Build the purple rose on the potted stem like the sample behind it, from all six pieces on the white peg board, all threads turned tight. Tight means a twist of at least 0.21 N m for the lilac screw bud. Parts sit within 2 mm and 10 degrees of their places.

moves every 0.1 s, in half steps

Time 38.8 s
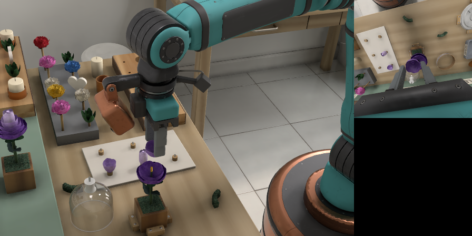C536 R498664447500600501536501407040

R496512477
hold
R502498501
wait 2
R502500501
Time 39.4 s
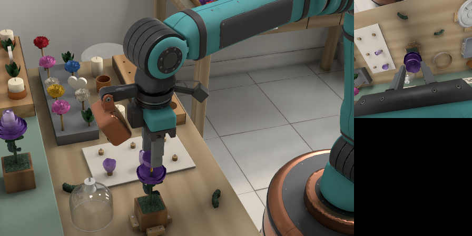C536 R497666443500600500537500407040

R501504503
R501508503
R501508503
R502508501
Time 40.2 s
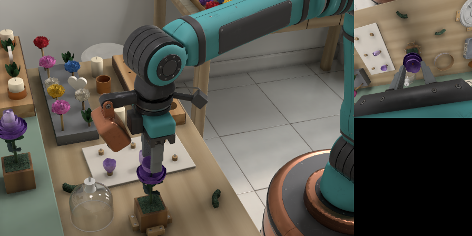C536 R497669443500600500537500407040

R502508501
R503510503
R503510503
R503510503
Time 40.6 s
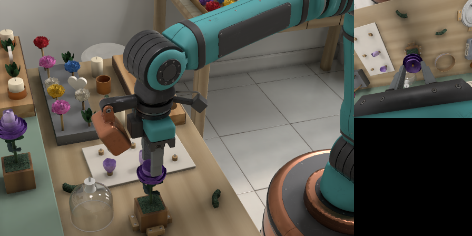C536 R497672443500600500537500407040

R502508501
R502506501
hold
R501496503
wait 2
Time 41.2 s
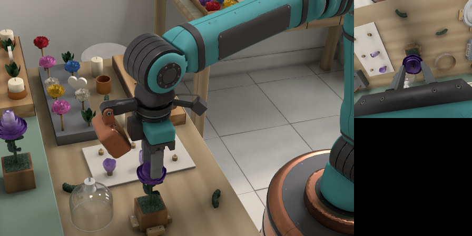C536 R497673443500600500537500407040

hold
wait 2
R502498501500500500509
hold
hold
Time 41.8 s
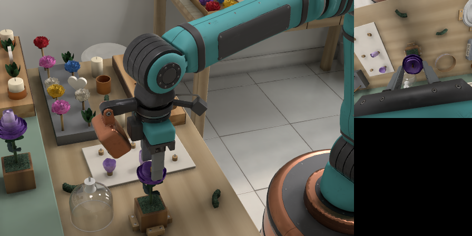C536 R497673443500600500536500407049

R501496503
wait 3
R496482511
R486468525
R464466554
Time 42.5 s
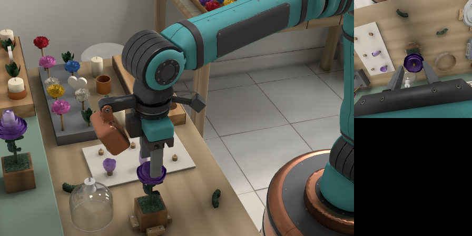C536 R496671445500600500537500407049

R443480581
R429500599
R425514604500500500497
R429534599500500500496
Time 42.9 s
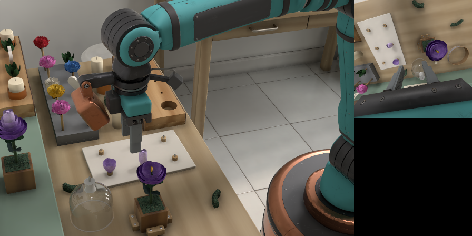C536 R485670460500600500536500407046

R434552592500500500497
R447578574
R461592556502500501497
R481588533
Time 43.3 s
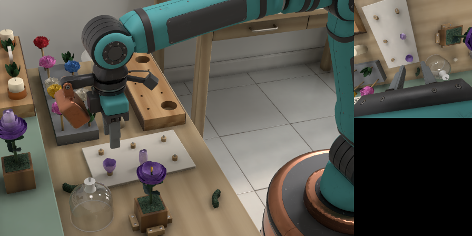C536 R474682474501600500536499407040

R491570518
R500538506
R501516503499500502500
hold
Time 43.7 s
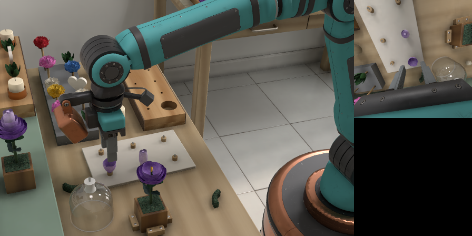C536 R473692476500600500536500407040

hold
hold
R501510503
R501522503
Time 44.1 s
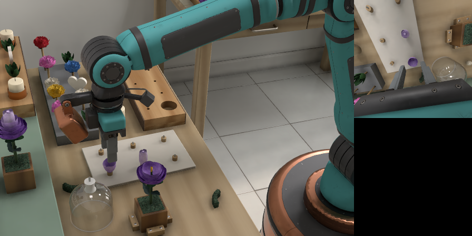C536 R473693476500600500536500407040

R501532503
R502532501
R502526501
R502518501
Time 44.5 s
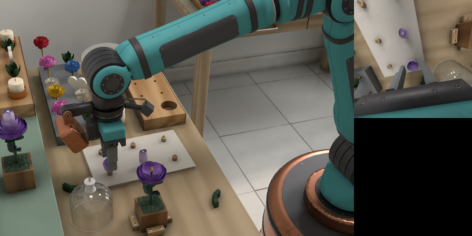C536 R473699476500600500536500407040

R501508503
hold
hold
R501496503500500500497
R502496501500500500496
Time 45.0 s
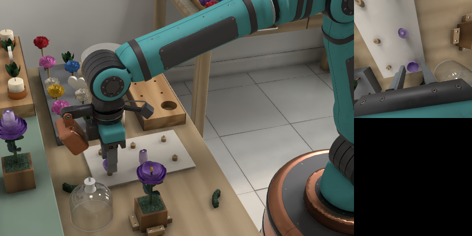C536 R472700476500600500536500407037

hold
R502498501500500500497
hold
R501498503500500500497
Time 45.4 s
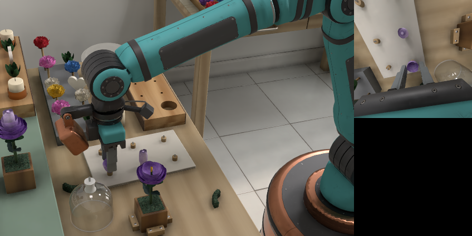C536 R472700476500600500536500407033

hold
R501496503500500500497
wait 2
R503496503500500500496
R503496503500500500508
hold
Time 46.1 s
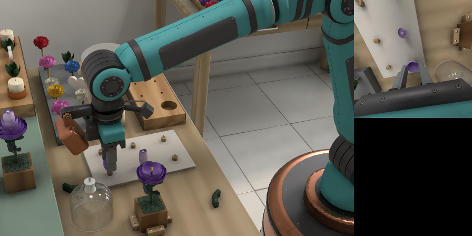C536 R473700476500600500536500407030

R502498501
hold
hold
hold
hold
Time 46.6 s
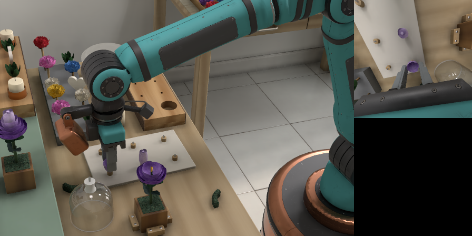C536 R473700476500600500536500407030

R501472503
R502446501
R506410496
R511392489
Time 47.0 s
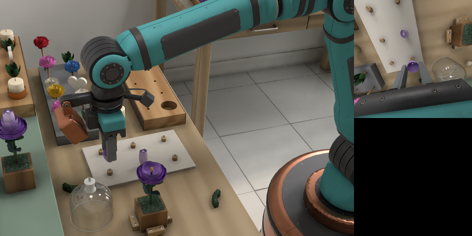C536 R473690475500600500536500407030

R522384476
R532388463
R543400444
R553414431
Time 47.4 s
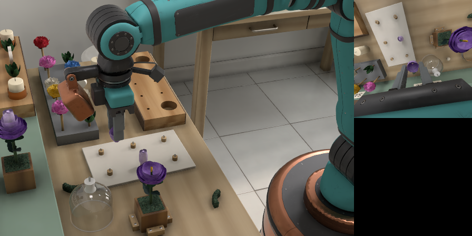C536 R479671468500600500536500407030

R562436417
R569456411
R573474408
R570488409
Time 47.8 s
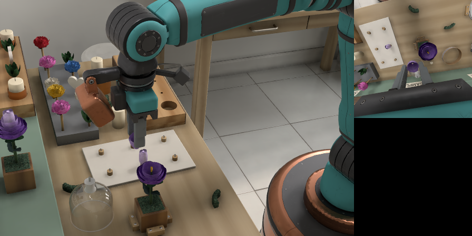C536 R491663451500600501536501407030

R556502429
R538514453
R519514479
hold
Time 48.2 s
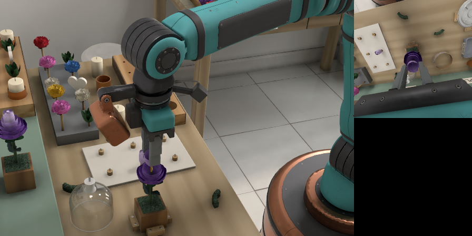C536 R497666443500600501536500407030

hold
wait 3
R502500501
R502504501
R504508501
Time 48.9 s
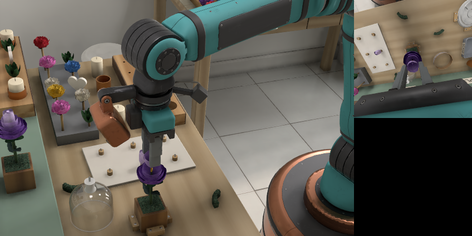C536 R497666443500600500536500407030

R503510503
R503510503
R501508503
R501508503
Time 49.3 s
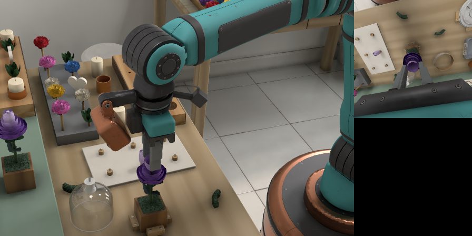C536 R497668443500600500536500407030

R501508503
R501508503
R502508501
R502510501
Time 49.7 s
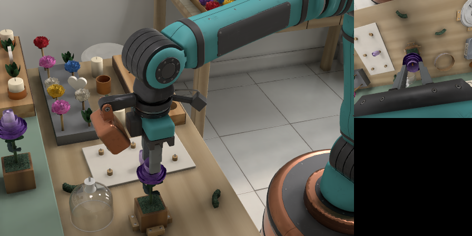C536 R497670443500600500536500407030

R501510503
hold
hold
hold
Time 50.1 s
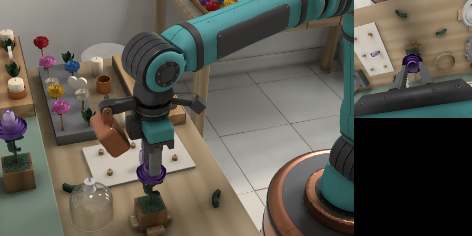C536 R497672443500600500536500407030

R502498501499500502510
hold
hold
hold
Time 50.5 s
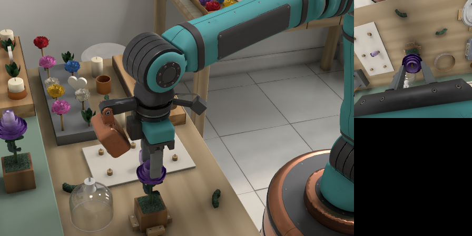C536 R497672443500600500536500407040

hold
hold
hold
R501478513
R499460530
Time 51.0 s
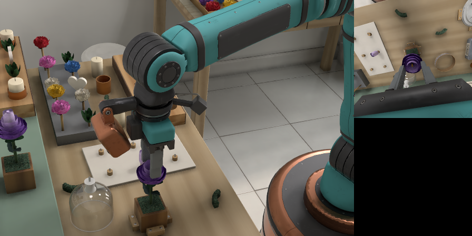C536 R497672443500600500536500407040

R493454566
R487464598
R484486625
R483502631500500500497
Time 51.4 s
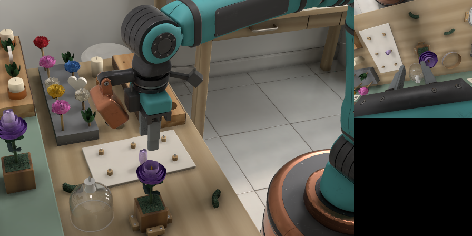C536 R495665458500600500536500407040

R485528627
R485552615500500500497
R488582592
R492600565502500501497
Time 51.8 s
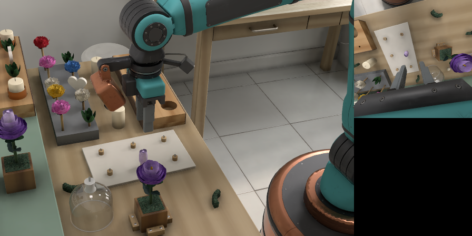C536 R492674479500600499536499407035

R496594537
R501572520502500501497
R502540507
hold
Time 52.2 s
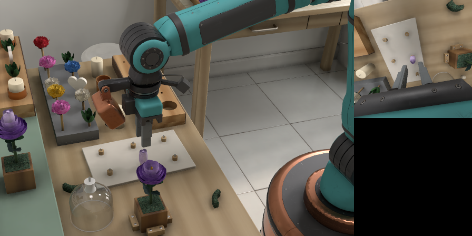C536 R491689484500600500536500407029

hold
hold
R502512501
R501528503
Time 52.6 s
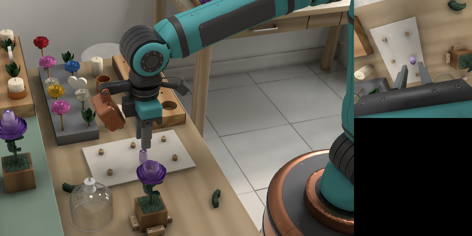C536 R491690484500600500536500407029

R501540503
R501538503
R502530501
R502522501
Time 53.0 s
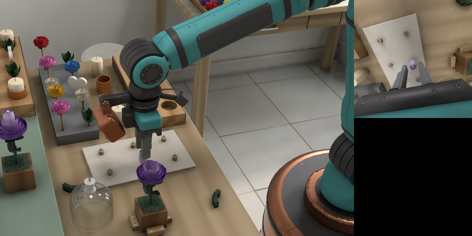C536 R491697484500600500536500407029

hold
R501502503
hold
R501498503500500500497
R502498501
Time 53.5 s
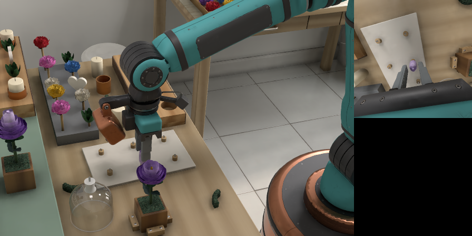C536 R491698484500600500536500407026

hold
R502496501500500500497
hold
R501496503500500500497
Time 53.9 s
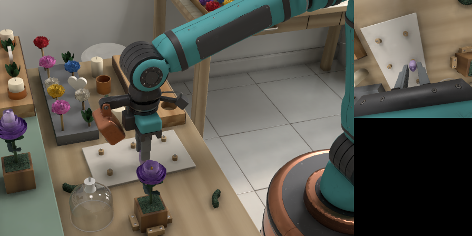C536 R491698484500600500536500407020

hold
R502498501500500500497
R502498501
R502498501500500500497
hold
R501498503498500499497
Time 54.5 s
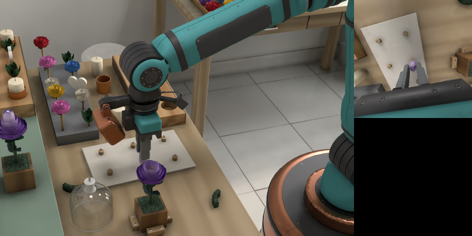C536 R491698484500600500536500407019

hold
hold
hold
R502472501
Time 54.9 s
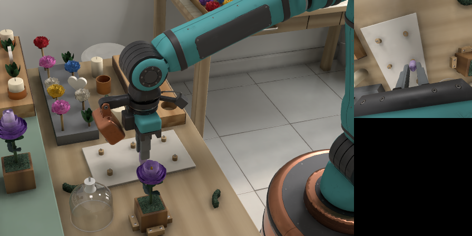C536 R491698484500600500536500407019

R502444501
R503406497
R504384491
R504372478
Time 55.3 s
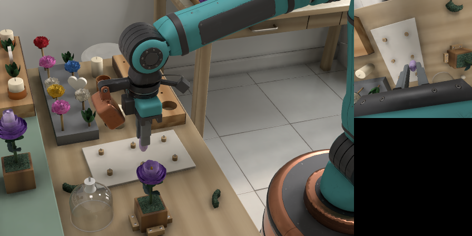C536 R491685483500600500536500407019

R507374464
R512388442
R514404420
R517434397
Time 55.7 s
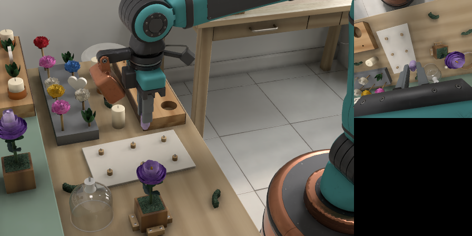C536 R493664474500600500536500407019

R520460383
R520484377500500500500
R521494379
R516508405
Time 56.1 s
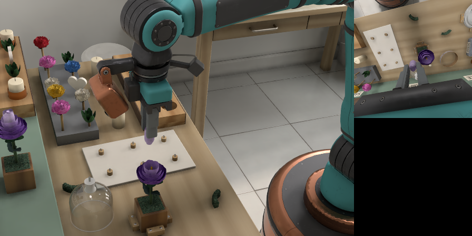C536 R496659452500600500536500407019

R512516436
R507516471
hold
hold
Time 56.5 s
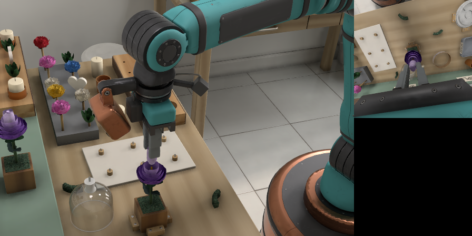C536 R497662443500600500536500407019

R501496503
hold
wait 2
R501500503
R501504503
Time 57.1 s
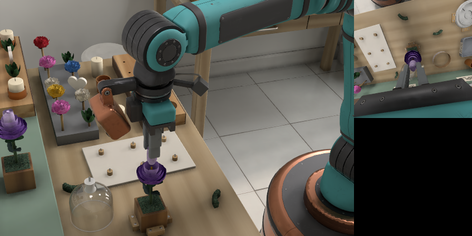C536 R497662443500600500536500407019

R501508503
R503510503
R503510503
R501510503
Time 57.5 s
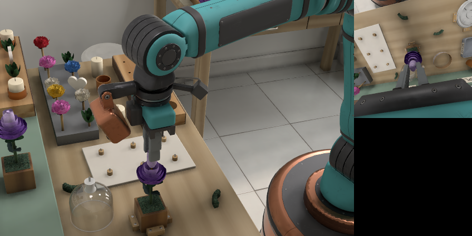C536 R497665443500600500536500407019

R502510501
R502510501
R504510501
R501510503
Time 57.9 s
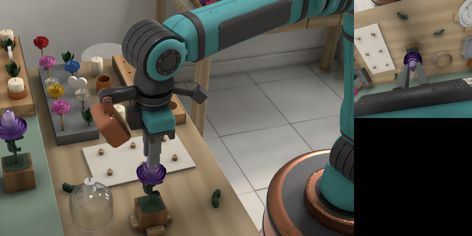C536 R497667443500600500536500407019

R501508503
hold
R501496503
hold
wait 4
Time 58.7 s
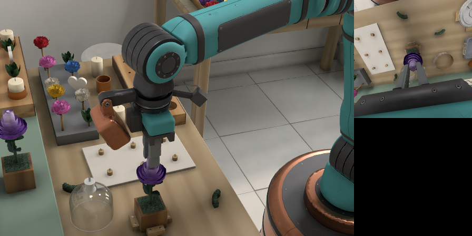C536 R497668443500600500536500407019

R502498501500542500491
R502498501500584500491
R501498503500616500491
R502498502500622502500
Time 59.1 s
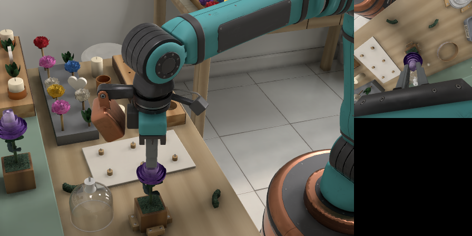C536 R497668443500600500496500400018

R502498502500622502500
R502498501500622500500
R503498501500622500500
R501498502500624500500
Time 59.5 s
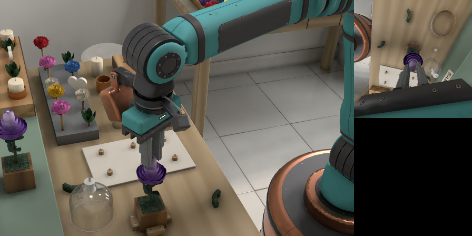C536 R497668443500600500428500431018

R501498501500624500500
R501498503500622500500
R501498503500622500500
R502498502500622500500
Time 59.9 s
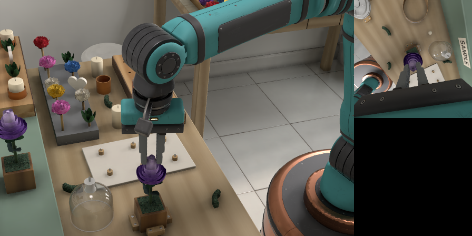C536 R497668443500600500400500500018

R502498502500624500500
R502498502500616500500
R501498502500580500500
R501498502
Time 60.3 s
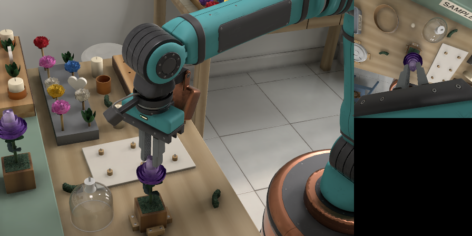C536 R497668443500600500423500564018

R501498502500510500500
hold
hold
R503498503500500500510
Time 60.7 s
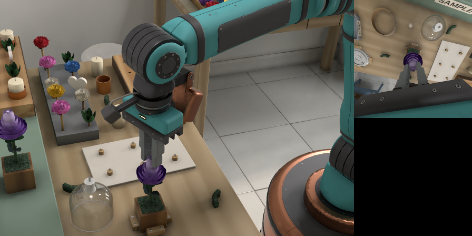C536 R497668443500600500426500568018

hold
hold
hold
R501496501499492501500
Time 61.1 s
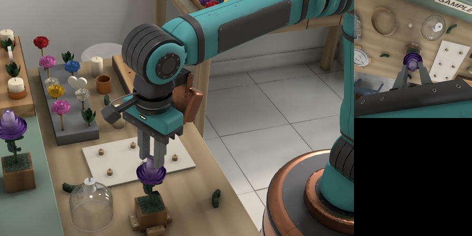C536 R497668443501600500426500568028

R501496501499454501500
R501496501499408501500
R501496502500378500500
R501498502500368500500
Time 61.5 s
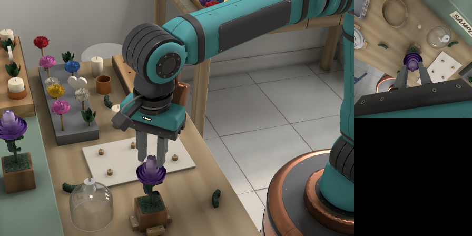C536 R497668443500600500404500529028

R501498504501366502500
R502496504500366502500
R504496502500366502500
R502496501500366500500
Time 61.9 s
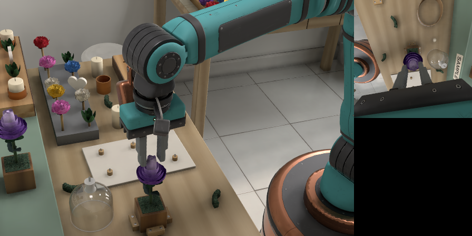C536 R497668443500600500414500448028

R502498501500366500500
R500496503500366500500
R502496503500366500500
R502496504498366501500
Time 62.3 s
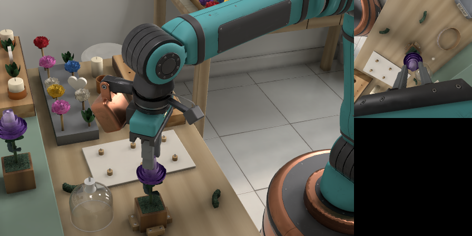C536 R497668443500600500481500402028

R502498502498366500500
R502498502498366500500
R501496502500366500500
R501496503500366500500
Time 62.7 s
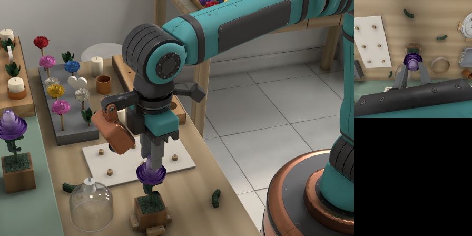C536 R497668443500600500561500421028

R502496501500366500500
R501498502498368501500
R501498502498368501500
R503496503500366500500
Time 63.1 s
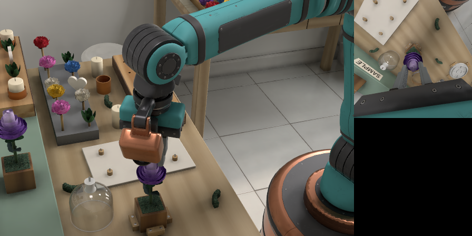C536 R497668443500600500600500491028

R502496502500366500500
R502496502500366500500
R501498503500366500500
R502498504500366500500
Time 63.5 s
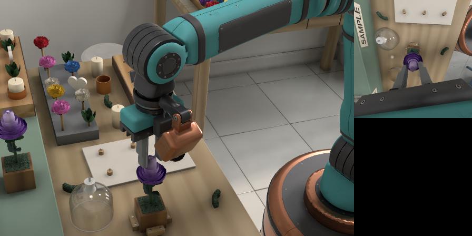C536 R497668443500600500573500569028

R501498501500366500500
R501496502500366500500
R501496502500366500500
R502496502500374500500
